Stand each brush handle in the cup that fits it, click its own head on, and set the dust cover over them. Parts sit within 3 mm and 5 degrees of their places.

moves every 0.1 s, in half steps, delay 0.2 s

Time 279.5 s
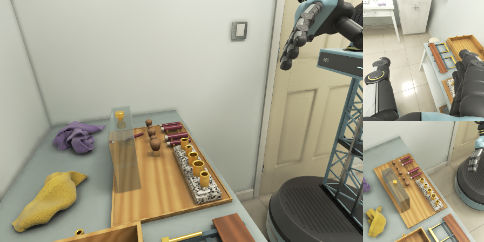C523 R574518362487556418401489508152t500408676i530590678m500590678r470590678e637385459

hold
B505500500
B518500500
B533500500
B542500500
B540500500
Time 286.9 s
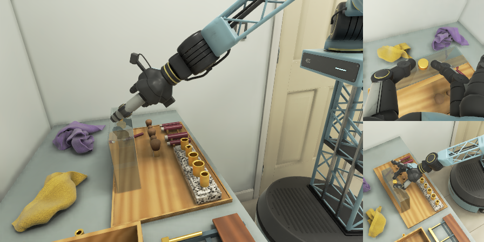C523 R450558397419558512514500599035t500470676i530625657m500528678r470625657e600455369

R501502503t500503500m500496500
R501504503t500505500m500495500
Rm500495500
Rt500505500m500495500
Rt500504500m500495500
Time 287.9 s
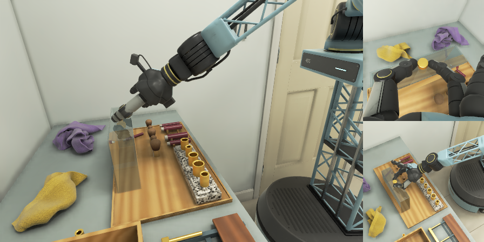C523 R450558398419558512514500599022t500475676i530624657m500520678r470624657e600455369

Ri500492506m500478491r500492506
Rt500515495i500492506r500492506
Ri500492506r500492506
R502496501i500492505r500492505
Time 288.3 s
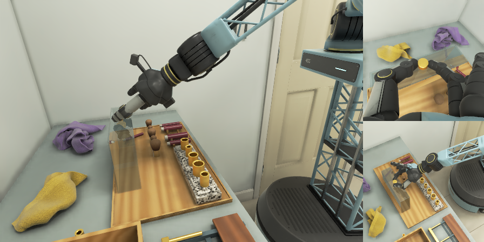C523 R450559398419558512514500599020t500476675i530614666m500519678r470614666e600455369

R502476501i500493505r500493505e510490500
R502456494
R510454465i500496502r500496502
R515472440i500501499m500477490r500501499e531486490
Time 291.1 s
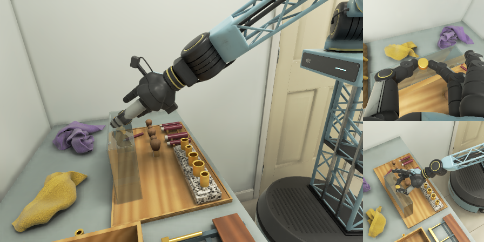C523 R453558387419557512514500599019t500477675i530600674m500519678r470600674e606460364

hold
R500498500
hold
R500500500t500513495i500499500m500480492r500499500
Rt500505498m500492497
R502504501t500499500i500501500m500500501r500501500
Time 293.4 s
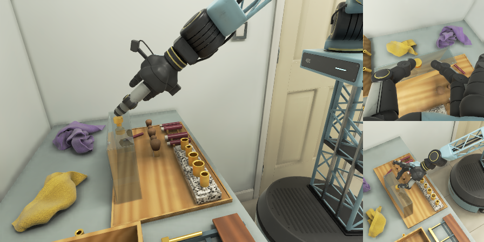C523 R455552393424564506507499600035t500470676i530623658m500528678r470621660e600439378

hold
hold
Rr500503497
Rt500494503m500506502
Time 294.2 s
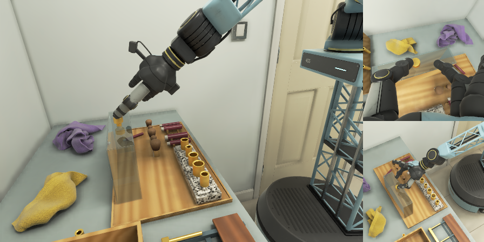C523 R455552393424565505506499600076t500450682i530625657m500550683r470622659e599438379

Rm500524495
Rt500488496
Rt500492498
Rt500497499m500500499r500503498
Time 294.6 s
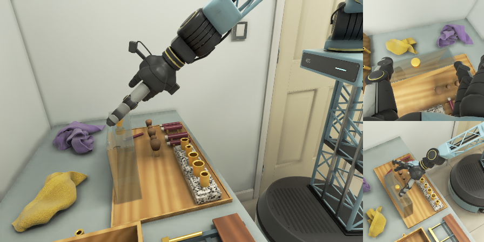C523 R455552393424565505506499600152t500411677i530625657m500589679r470622659e599438379

R503500507500496500500t500503500m500496500
R505500513500492500500t500508500m500493500
R507500522500488500500t500510499m500491500
R509500526500484500500t500510499m500490500
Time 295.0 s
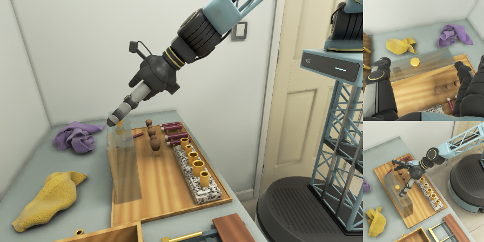C523 R455552394424565503503499600151t500412677i530625657m500586678r470624657e600439378

R509502533500480500500t500509499m500489499
R510502538499476497500t500508500m500489500
R509506547502474494500t500506500m500490500
R506510558504472491500t500506500m500490500
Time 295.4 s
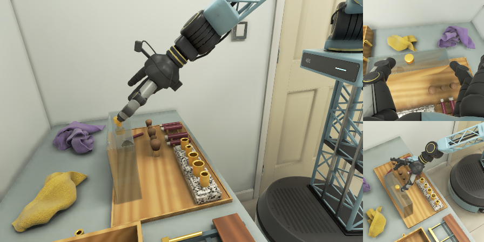C523 R457552400425566492489499599125t500423676i530625657m500572678r470625657e600442376

R502518560505472486500t500507500m500489500
R498522562507472483500t500508500m500489500
R494526564509476480500t500508500m500489500
R490528564512478476500t500508500m500488500
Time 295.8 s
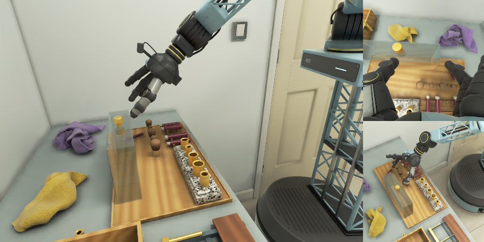C523 R458556412434572481469496595106t500430676i530625657m500559678r470625657e589440386

R486532559514480473500t500509499m500488496
R483534559514482473500t500509499m500488491e443532533
R483536556515484474500t500509500m500489487
R481540555517486473500t500509500m500490486
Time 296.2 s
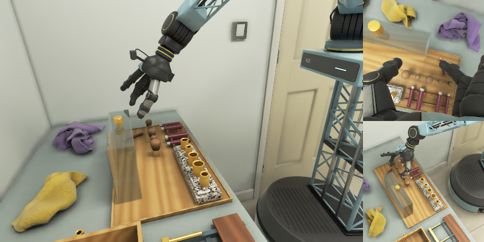C523 R455563424451585480454495589081t500440676i530625657m500544674r470625657e576442396

R477540550518488474500t500510500m500490490
R474542545518488474500t500510495m500490495
R469546537520490475500t500511490m500490498e446586511
R464548534520492475500t500511486m500495500e448596512
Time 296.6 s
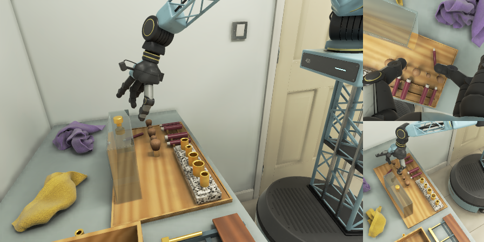C523 R451571435470594487445493583057t500450675i530625657m500531660r470625657e565455400

R465552527520492475500t500510486m500495500
R466552525519494479500t500510490m500495500
R473552518516496484500t500508495
R481550514512496489500t500507499
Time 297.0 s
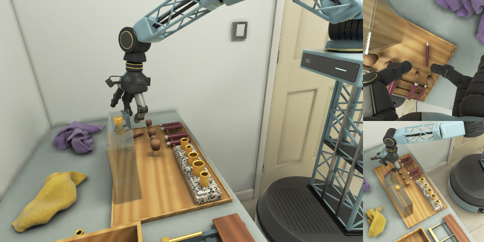C523 R444582441488599500439492579036t500465659i530625657m500524660r470625657e554475404

R487546508507498493500t500506501m500499500
R492542504t500506501e488542506
R496534502501500498500t500505500e496530502
R500528500t500501500e495518504
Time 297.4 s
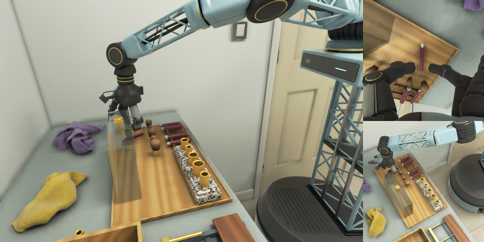C523 R441593444494600507437491577025t500473658i530625657m500521660r470625657e549486407

R500516500t500501499i500498502m500497499r500498501e499508502
R502506501t500501500i500499500m500500501r500501500
Rt500501500i500500499m500499500r500501500
Rt500502500i500501499m500501500
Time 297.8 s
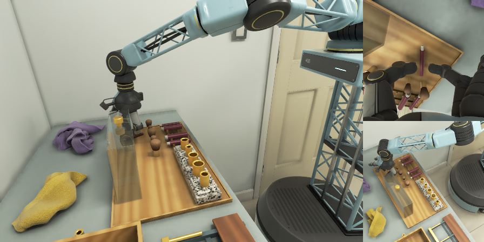C523 R441596443495600507437491577022t500474658i530624658m500520660r470623658e549489408

Rt500502500m500501500
R498502499500498500500
R495506497500496500500
R494510498r500502498
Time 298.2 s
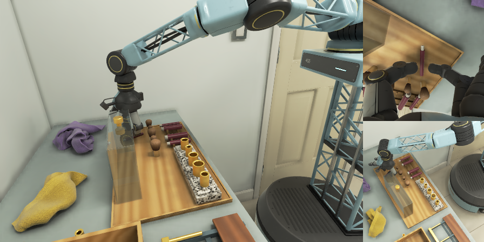C523 R441597443494600507436491577021t500476658i530625656m500521660r470623658e549489408

R496510499500498500500
R498510499
R500512500
R500512500
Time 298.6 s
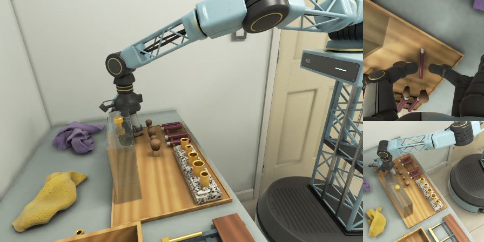C523 R440599443494600507435491576021t500476658i530625657m500521660r470623659e548491409

R500512500
R500512500
R502512501
R502510501
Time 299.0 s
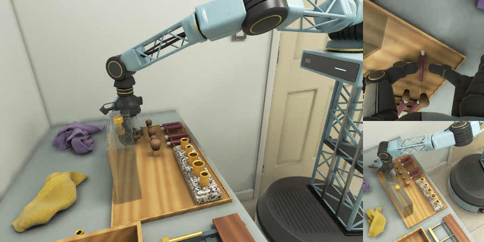C523 R440601443494600507435491576021t500476658i530625657m500521660r470623659e548492409

R502508501
R500506500
R500506500
R500506500
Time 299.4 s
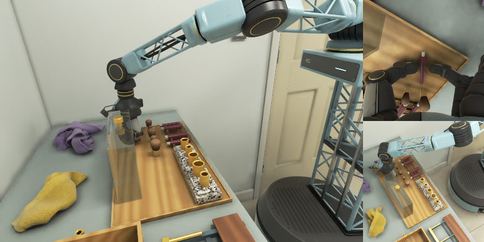C523 R440603443494600507435491576021t500476658i530625657m500521660r470623659e547493409

R500506500
R500498500
hold
hold
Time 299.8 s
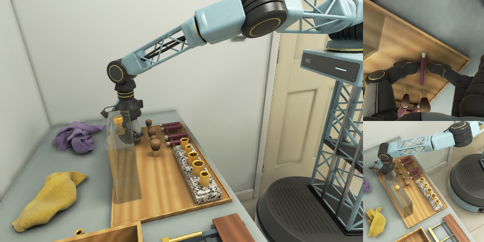C523 R440604443494600507435491576021t500477657i530625657m500521660r470623659e547494409

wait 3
R499500502t500503500m500497500r500502498
Rt500505500m500495500
Rm500495500
R502500501t500504500m500495500
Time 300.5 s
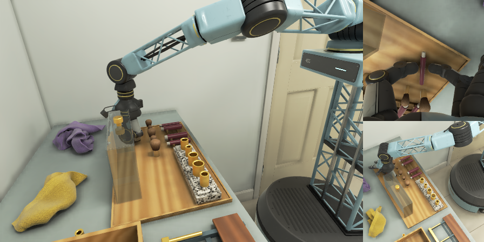C523 R440604443494600507435491576017t500479658i530625657m500519660r470622659e547494410

Rt500503500m500495500
Rt500503500m500495500
Rt500504500m500495500
R500500500t500499500m500499500
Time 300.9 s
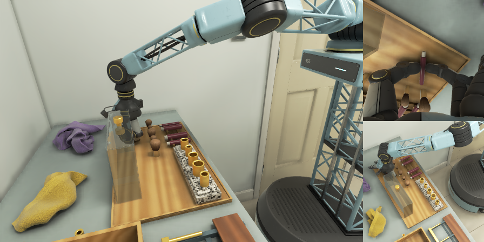C523 R440604443494600507435491576007t500483658i530625657m500513660r470622660e547493409

Rt500501499i500497503m500497498r500501499
Rt500501498i500493506m500495497r500497503
Rt500503498i500493506m500494497r500494505
Ri500492506m500495498r500493505
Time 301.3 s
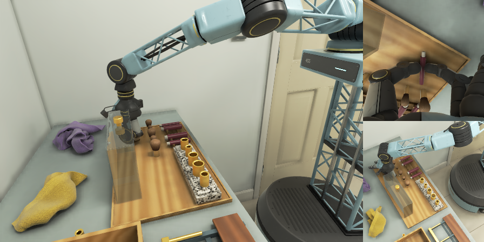C523 R440604443494600507435491576006t500483658i530622659m500512660r470621661e547493409

Rt500503499i500492506r500494505
Ri500492506r500494504
Ri500492505r500493504
R500492500i500492505r500495503
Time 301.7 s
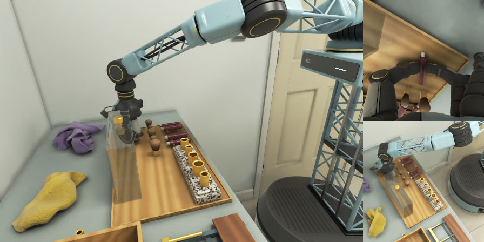C523 R440604443494600507435491576005t500483658i530613667m500511660r470613667e547493409

R500472500i500494504r500494503
R504448498495496504500t500503499i500494504r500494504
R514432490488490511500
R526430484479482517500i500498501r500495503e532404478
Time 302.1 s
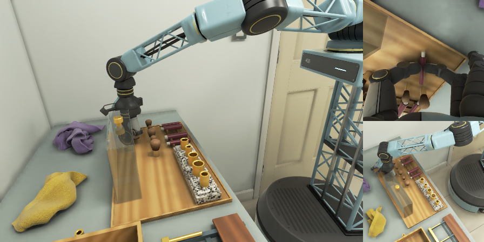C523 R440598443493600505434492575005t500483658i530605672m500511660r470605671e548489409

R535438478471476524500m500495498r500498501e535396485
R539450476467476526500
R546454469466478528500
R555458463463482528500i500499500m500495497r500499500e527388538
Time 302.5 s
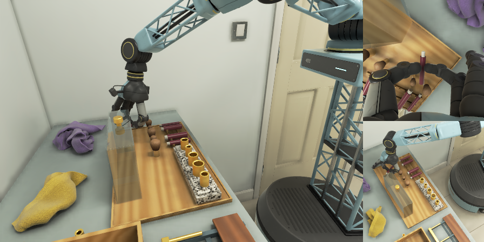C523 R446585438478596484425494566005t500483658i530602673m500511660r470601674e555466407

R565462452461486529500e526402543
R576468443456490528500e524416543
R586470436453492529500t500504498i500499501e519434540
R592470430451492529500e512454532
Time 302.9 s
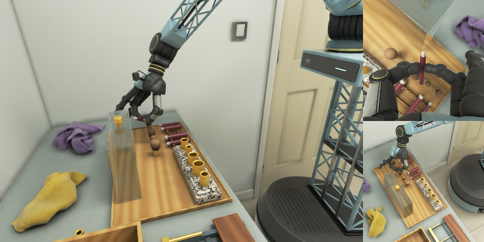C523 R460577428462582457420494559004t500483658i530601673m500511660r470600674e561445415

R595472427450494531500e501478527
R595472427447494531500e488498524
R592472427446496533500e477520516
R584478434447504534500e469542510
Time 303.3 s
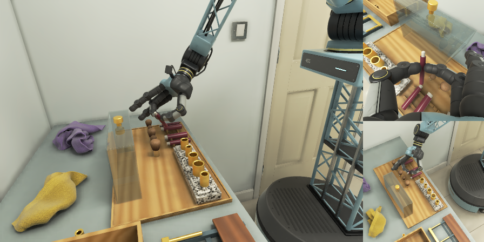C523 R479570413449552431418496558004t500483658i530601674m500511660r470600674e563438420

R573486441449514535500e462560503
R559498453454520531500e452570513
R542512468463520525500e442572538
R524532483476514517500e442572552
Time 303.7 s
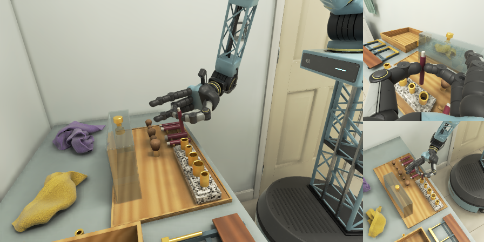C523 R495566400434514426425497566004t500483658i530600674m500511660r470600674e556447421

R510542492486506510500e451564546
R502530497e472540527
hold
hold
